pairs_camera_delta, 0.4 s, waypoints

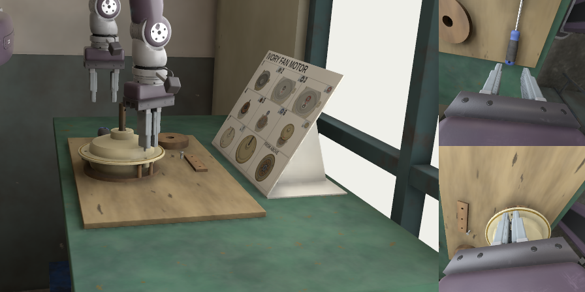R -146 -11 1193, -5 96 27, -68 17 -71, 9. L -292 -125 1463, -7 96 27, -95 2 -30, 40. Base. Camera 1238, 6 -96 -27

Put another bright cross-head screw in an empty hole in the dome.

R: position x=+2 y=+10 z=+1 rotation rx=+0.0 ry=+0.1 rz=-0.1 grip=-9
